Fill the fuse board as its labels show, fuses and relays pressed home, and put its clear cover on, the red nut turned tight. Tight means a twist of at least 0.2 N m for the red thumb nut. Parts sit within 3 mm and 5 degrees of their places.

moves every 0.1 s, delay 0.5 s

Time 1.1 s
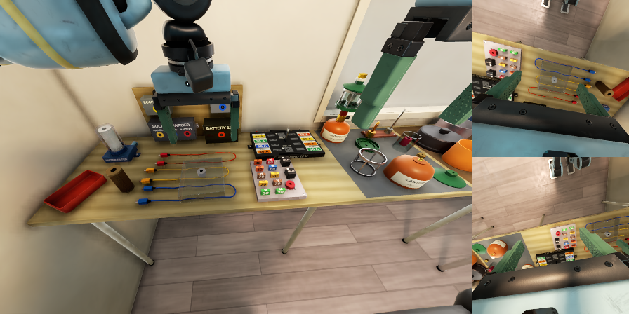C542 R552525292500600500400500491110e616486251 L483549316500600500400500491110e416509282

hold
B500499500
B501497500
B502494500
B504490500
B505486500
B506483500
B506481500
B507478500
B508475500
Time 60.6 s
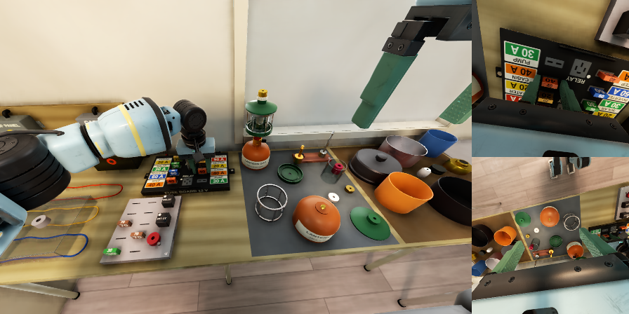C542 R552525292500600500400500491110e616486251 L469606345500600500400500492038e416545290

L467501457
L466500457
L467501457
L467501457
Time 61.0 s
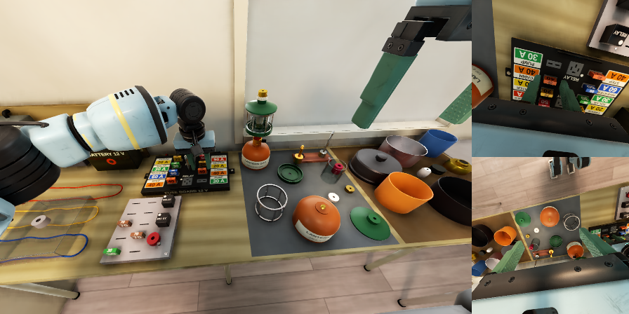C542 R552525292500600500400500491110e616486251 L470596341500600500400500492038e413541289

L466501457e461500467
L465501457500500501500e463498464
L466501457e465498461
L467501457
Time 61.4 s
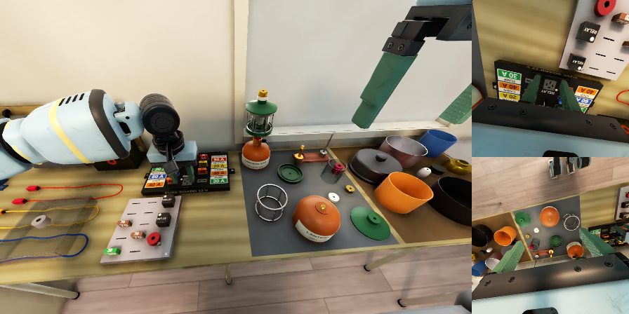C542 R552525292500600500400500491110e616486251 L458595323500600501400500492038e394539280

L466501457
L467503459
L474514467
L483526477
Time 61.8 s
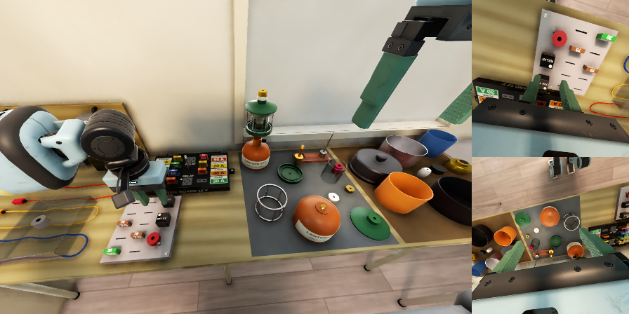C542 R552525292500600500400500491110e616486251 L444595305500600501400500492038e377538266

L492528489
L497522497
L500514500
L500507500
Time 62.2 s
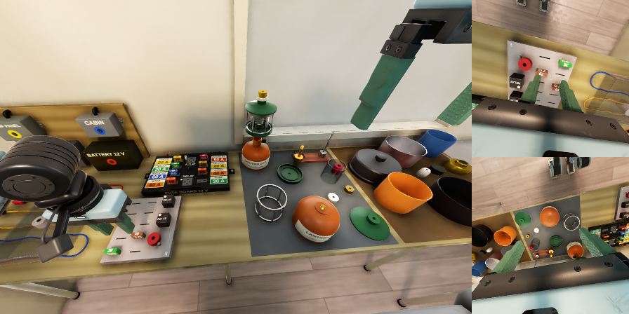C542 R552526292500600500400500491110e616486251 L430596287500600501400500492038e364540247

L500503500
hold
hold
L500500500500500500461
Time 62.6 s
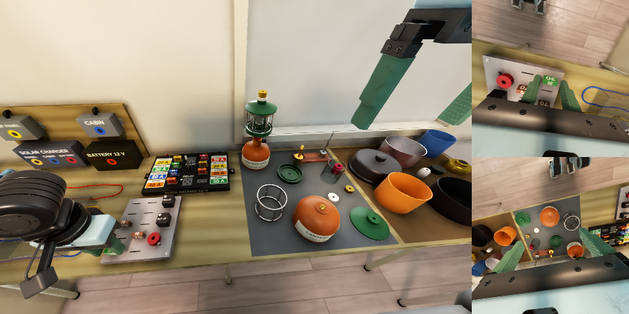C542 R552526292500600500400500491110e616486251 L425606280500600500400500492038e360545239

hold
hold
hold
hold
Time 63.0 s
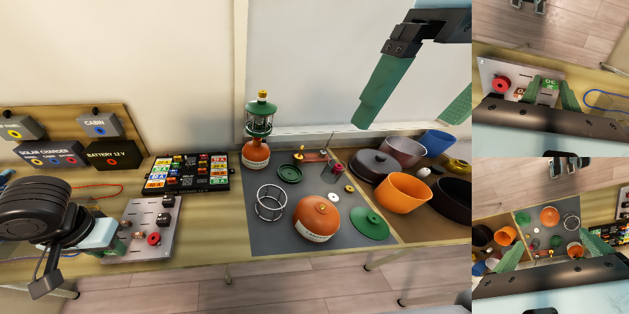C542 R552526292500600500400500491110e616486251 L425608280500600500400500492038e361545240

hold
L500490500
L501480501
L505469506
L511464514e507484518
L521475526e516485534
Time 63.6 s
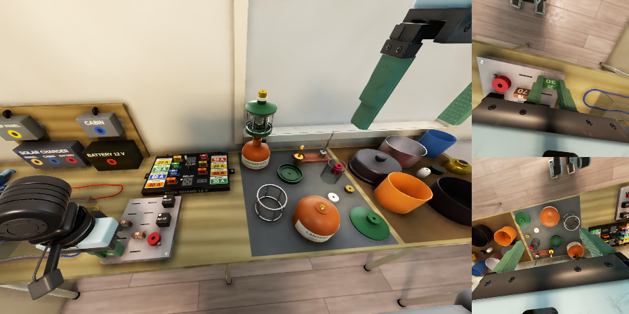C542 R552526292500600500400500491110e616486251 L425608280500600500400500492027e361545240

L529490536e524491545
L533498541e529496547
L534500542e531499544
L534500541e533497540
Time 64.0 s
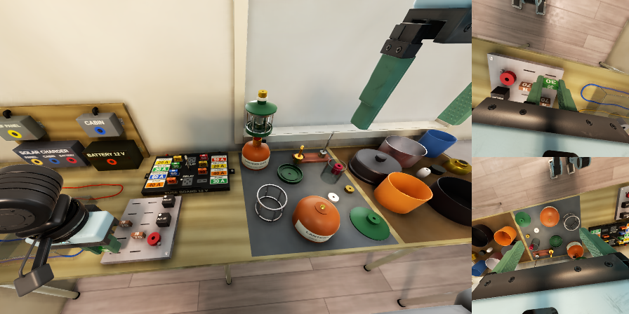C542 R552526292500600500400500491110e616486251 L426600282500600501400500492027e361543241

L534500541
L533499542
L533501541500500499500
L533500541
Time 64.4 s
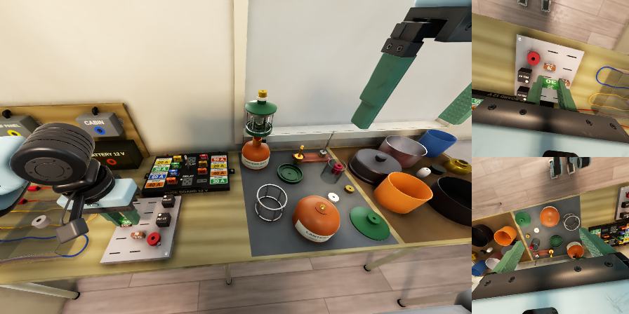C542 R552526292500600500400500491110e616486251 L437593295500600500400500492027e370538258

L533501541
L531505539
L527510534e538503518
L516516521
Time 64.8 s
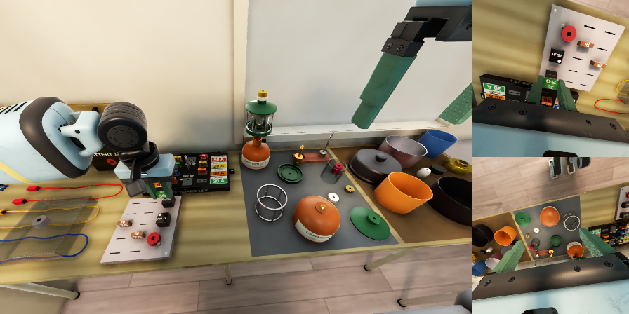C542 R552525292500600500400500491110e616486251 L451593313499600500400499492027e386537274

L505520507
L499515501
L498508500
L499503500
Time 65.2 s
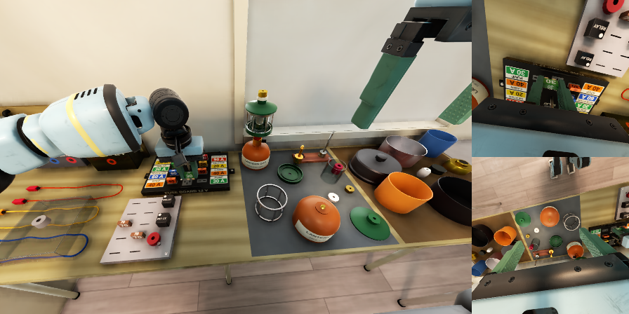C542 R552525292500600500400500491110e616486251 L466594331500600499400500492027e404539286

hold
L500501500
hold
hold
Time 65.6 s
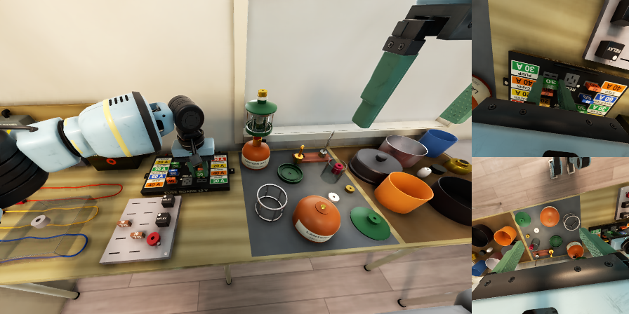C542 R552525292500600500400500491110e616486251 L470600336500600500400500492027e410542288

hold
L500503499
L500506499
L500509499
L500510500
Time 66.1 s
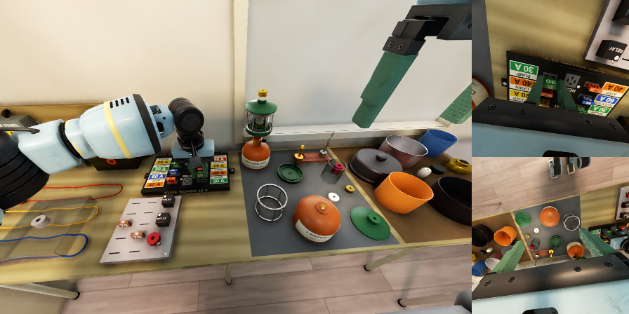C542 R552525292500600500400500491110e616486251 L470601336500600500400500492027e410542288

L500508500
hold
hold
L500503499
hold
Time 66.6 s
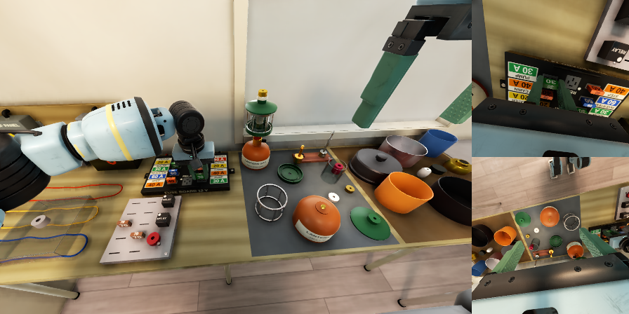C542 R552525292500600500400500491110e616486251 L470603336500600500400500492027e410543288

hold
L500509499
L500514499
L500519499
L500524499
L499521499
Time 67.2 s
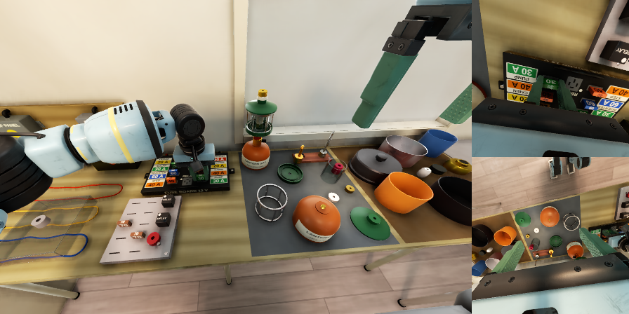C542 R552525292500600500400500491110e616486251 L470605336500600501400500492027e410544288

L499520499
L499514499
L499507499e498499499
L499502499
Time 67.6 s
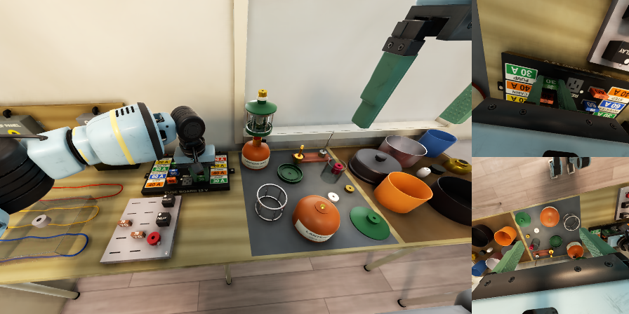C542 R552525292500600500400500491110e616486252 L470607337500600501400500492028e410545289

L499498499
L499497499
hold
hold
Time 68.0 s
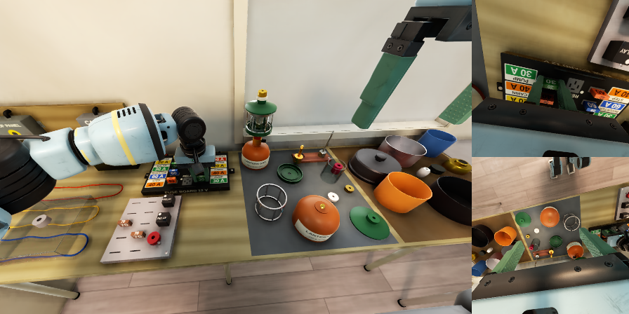C542 R552525292500600500400500491110e616486252 L470607337500600501400500492027e410545289

L500500499500500500500
hold
hold
hold
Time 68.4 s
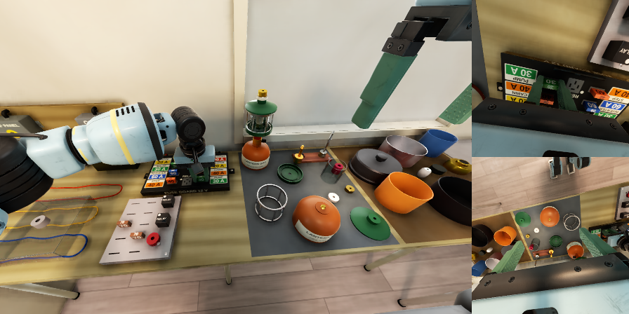C542 R552525292500600500400500491110e616486251 L470606336500600501400500492027e410544288

L500500500500500500500
hold
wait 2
L500500500500500500511
hold
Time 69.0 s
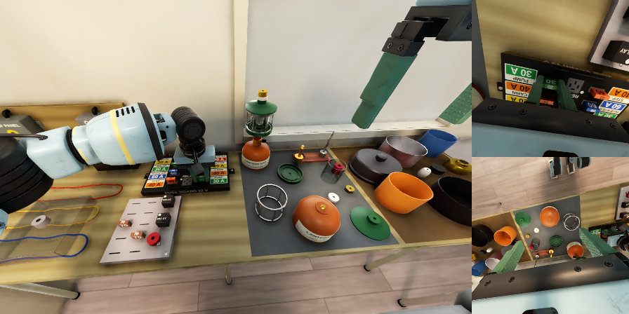C542 R552525292500600500400500491110e616486251 L470607336500600501400500492027e410545288

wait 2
L500498500
L500490500499500500500
L498480498
L492473492
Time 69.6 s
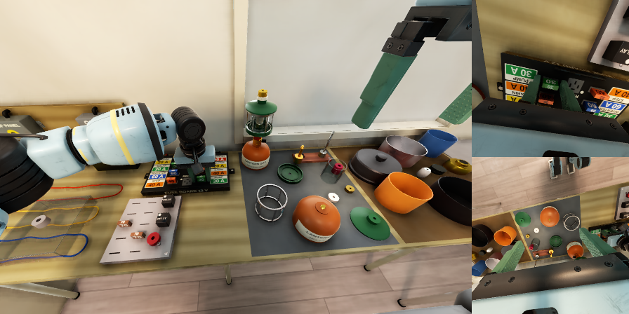C542 R552525292500600500400500491110e616486251 L470607336500600501400500492038e410545288

L484473483
L474483475
L468495469e461493479
L466501465e459496475
L468503467
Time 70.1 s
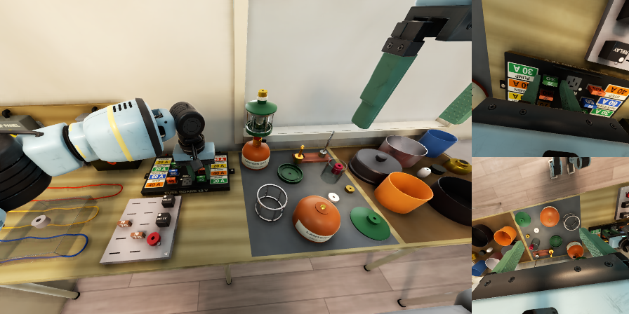C542 R552525292500600500400500491110e616486251 L470602336500600500400500492038e409543288

L477516476
L486527486
L494526494
L498518498
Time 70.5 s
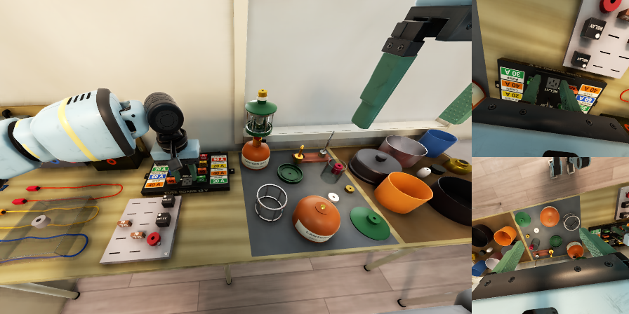C542 R552525292500600500400500491110e616486251 L460595326500600500400500492038e396539282

L500511500
L500507500
hold
hold
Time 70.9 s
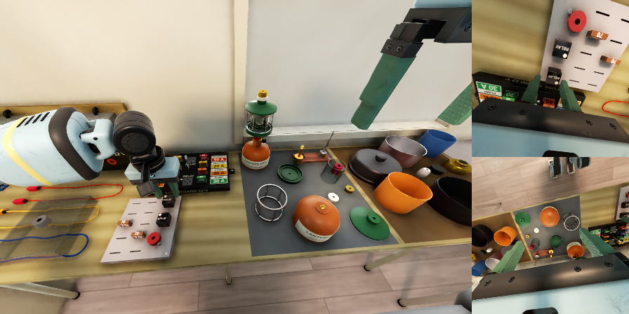C542 R552526292500600500400500491110e616486251 L450601315501600500400501492038e385542274

L500500500500500500461
hold
hold
hold
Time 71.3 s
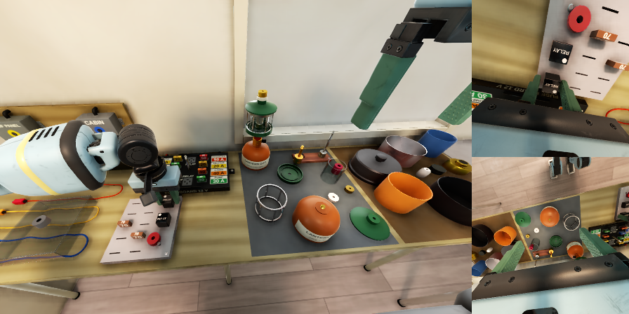C542 R552525292500600500400500491110e616486251 L449607315500600500400500492038e384545273

hold
hold
L500490500
L501478501
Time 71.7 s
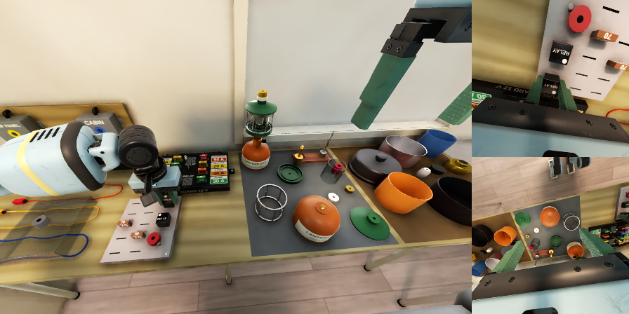C542 R552525292500600500400500491110e616486251 L449607315500600500400500492028e384545273

L507467508e508481506
L515465517
L525476529
L532491539
L535499543
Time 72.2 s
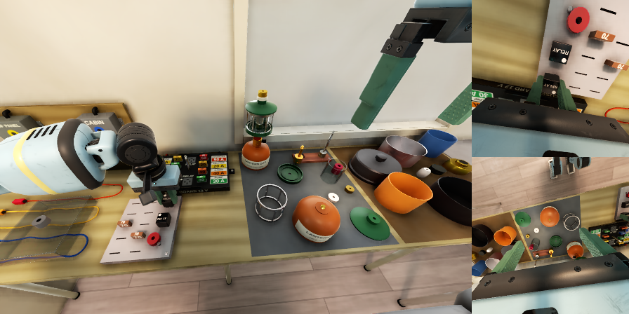C542 R552525292500600500400500491110e616486251 L449604314500600500400500492027e384544273

L535501544
L528501546
L518501548
L500501548e539500511
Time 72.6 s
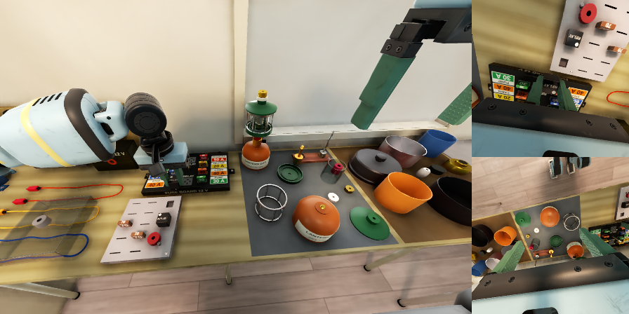C542 R552526292500600500400500491110e616486252 L457593324500600500400500492027e391538279

L484501546e531501507
L468503536e513502502
L458508523
L467515512
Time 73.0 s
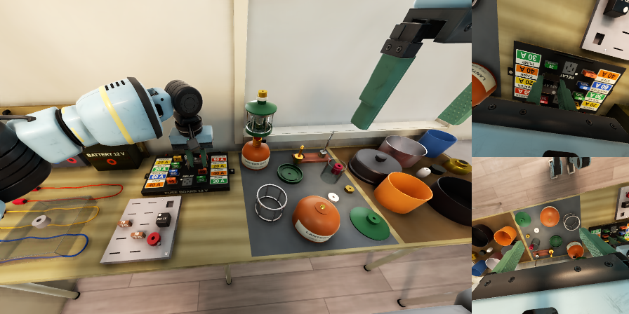C542 R552526292500600500400500491110e616486251 L470592343500600499400500492027e412539289

L486522504
L498518501
L500509500
L500503500
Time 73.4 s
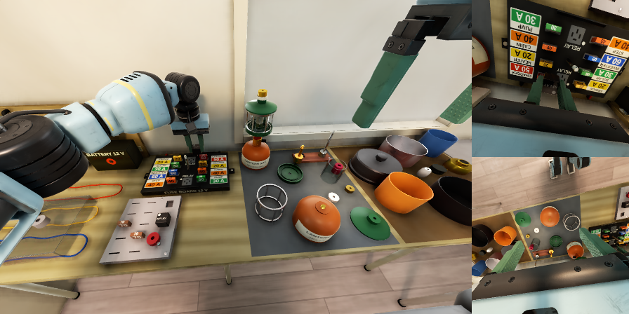C542 R552525292500600500400500491110e616486251 L461593360500600500400500492027e426539292

L500502500
hold
hold
hold
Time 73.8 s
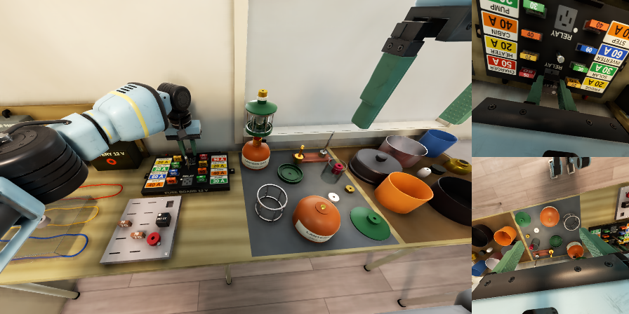C542 R552525292500600500400500491110e616486251 L455600362500600500400500492027e423543292

L499502500
L499505500
L499507500
L500508500
L500506500
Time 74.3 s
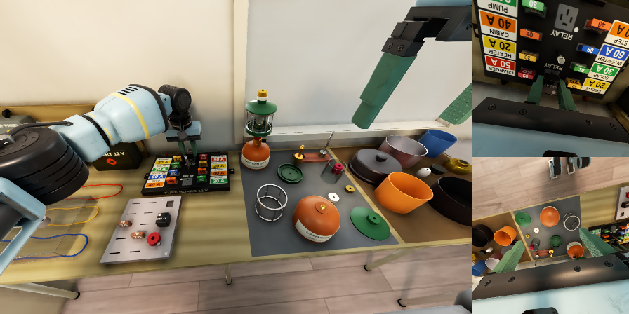C542 R552525292500600500400500491110e616486251 L455601362500600500400500492027e423544292

L500505500
hold
hold
L500510500
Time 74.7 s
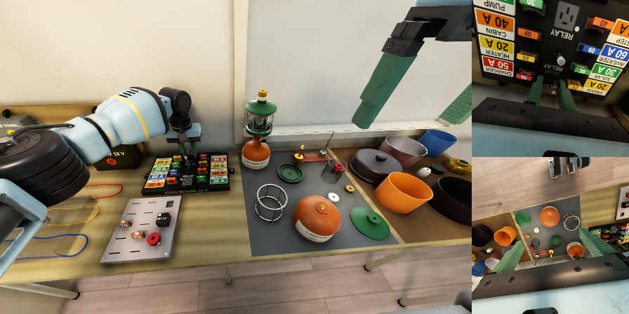C542 R552525292500600500400500491110e616486251 L455603362500600500400500492027e423545292

L500515500
L500519500
L500522500
L500523500
L499522500
L500514500
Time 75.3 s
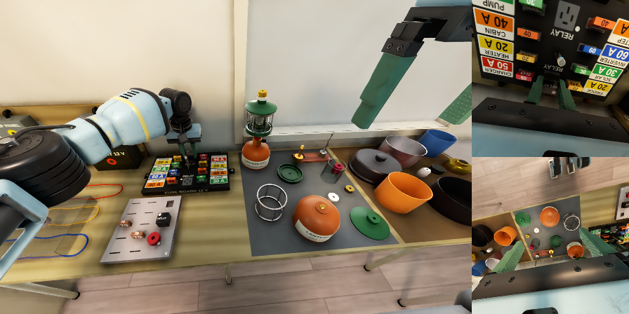C542 R552525292500600500400500491110e616486252 L455604362500600501400500492027e423546292

L500506500
L500501500
L500497500
hold
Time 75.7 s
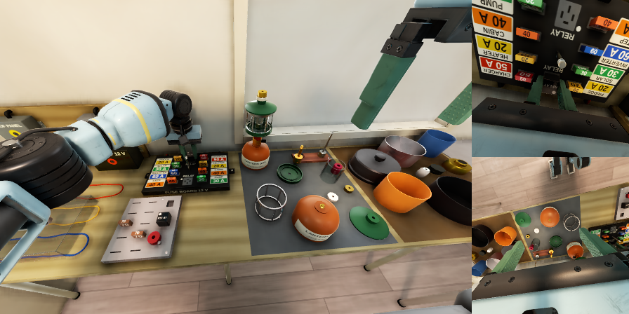C542 R552525292500600500400500491110e616486252 L455605363500600501400500492027e423547293

hold
hold
L500500500
hold
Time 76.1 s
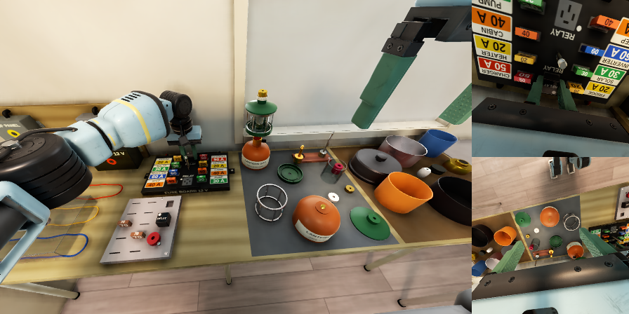C542 R552525292500600500400500491110e616486251 L455605362500600501400500492027e423546292

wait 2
L500500499500500500511
hold
L500500500
hold
L500496500
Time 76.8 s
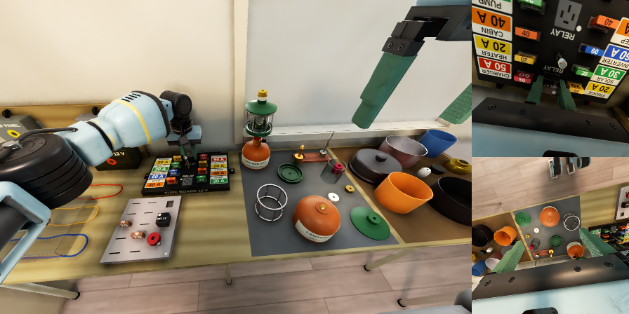C542 R552525292500600500400500491110e616486251 L455605362500600500400500492027e423547292

L500485500
L506476498
L522476493
L534482484
L536490472
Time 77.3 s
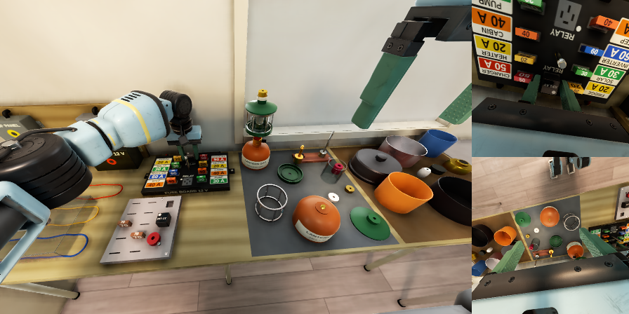C542 R552525292500600500400500491110e616486251 L455605362500600500400500492038e423546292

L527497461e479496495
L510500452e465496491
L494500448e458498488
L483500448e455499484
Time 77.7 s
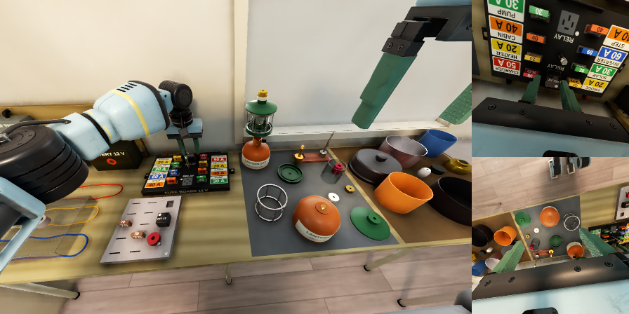C542 R552525292500600500400500491110e616486251 L459597361500600500400500492038e424543292

L476501449e454500480
L473501450e455500477
L473501450
L473501450
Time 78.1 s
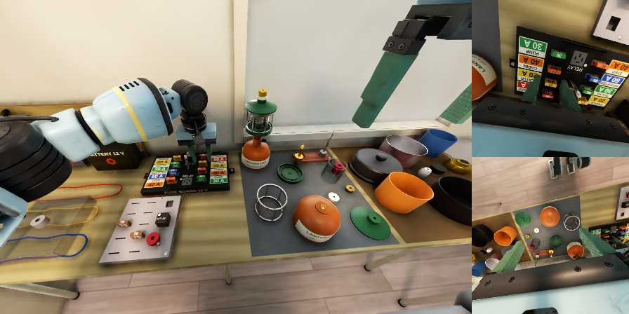C542 R552525292500600500400500491110e616486251 L470594345500600501400500492038e416540290

L474504452
L479515460
L485525472
L492526487e492509492
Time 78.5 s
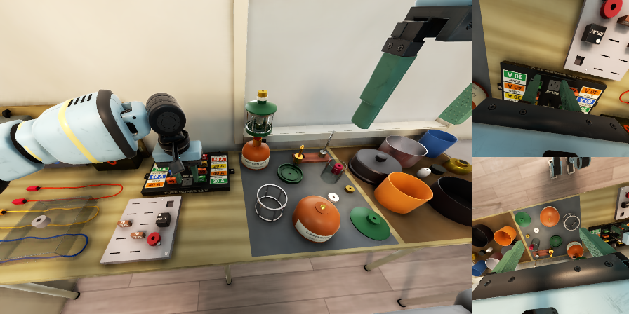C542 R552525292500600500400500491110e616486251 L462595323500600501400500492038e397540282

L497521496
L500513500
L500507500
L500503500
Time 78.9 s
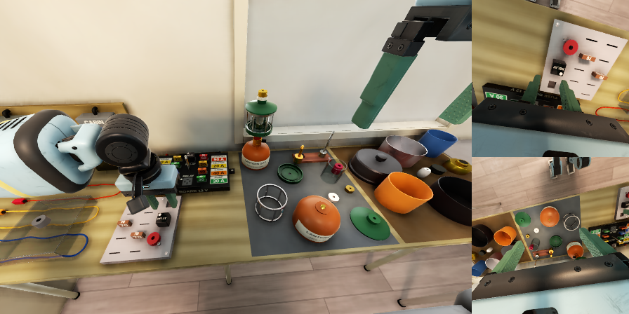C542 R552525292500600500400500491110e616486251 L452597304500600501400501492038e382542271

hold
L500500500500500500461
hold
hold
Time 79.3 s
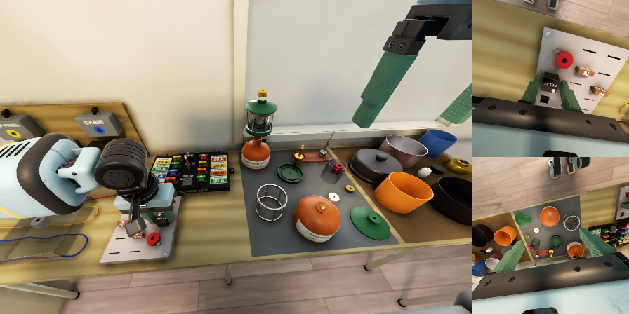C542 R552525292500600500400500491110e616486251 L450606300500600500400500492038e379546269

hold
hold
hold
L500491500
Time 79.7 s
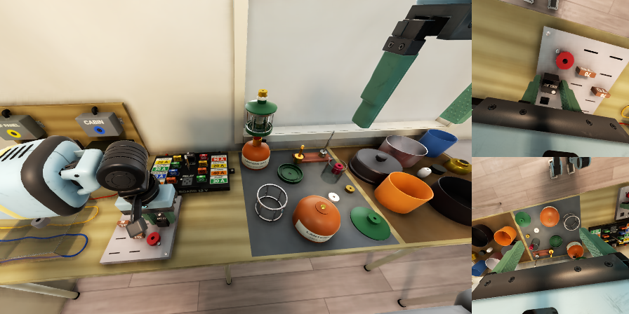C542 R552525292500600500400500491110e616486251 L450607300500600500400500492031e380546269

L500480502
L502469508
L504464516
L507474531
L510489544e522492519
L511498550
